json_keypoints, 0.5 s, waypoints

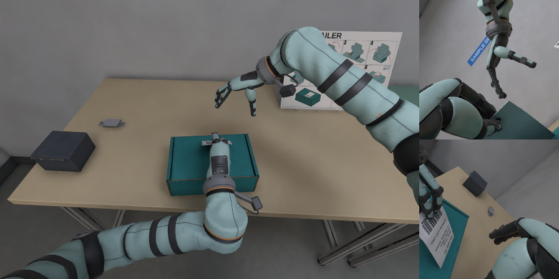R 566 -70 197, 3 9 -100, 28 96 9, 81, tips 13 -10 103, 17 89 104, 3 90 106. L 471 -22 158, 86 7 -50, -50 -6 -87, 0, tips 12 -35 104, 17 -44 105, 4 -45 105. Base. Head 0 40. Camera 138 -1 529, 68 0 -73, 0 -100 0
{"right": {"points": [562.5, -80.6, 316.7, 552.1, -118.3, 192.6, 580.3, -22.2, 201.8], "thumb": [12.7, -10.5, 103.2], "index": [17.5, 88.9, 104.3], "middle": [3.4, 89.7, 105.6]}, "left": {"points": [367.5, -29.7, 218.1, 466.2, -22.3, 149.5, 476.1, -21.2, 166.8], "thumb": [12.3, -35.1, 104.0], "index": [17.1, -43.6, 105.0], "middle": [3.7, -44.5, 104.8]}, "base": [0.0, 0.0, 0.000], "head": [0.001, 0.699]}

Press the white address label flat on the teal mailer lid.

{"right": {"points": [554.4, -50.9, 273.0, 548.5, -71.5, 144.7, 576.5, 22.1, 167.6], "thumb": [12.7, -10.8, 103.7], "index": [17.4, 88.4, 104.4], "middle": [3.4, 89.9, 105.6]}, "left": {"points": [360.3, -30.0, 195.5, 450.0, -23.2, 115.5, 462.0, -22.0, 131.4], "thumb": [12.5, -43.2, 101.1], "index": [17.2, -37.2, 102.8], "middle": [3.9, -41.0, 103.2]}, "base": [0.0, -0.1, 0.000]}
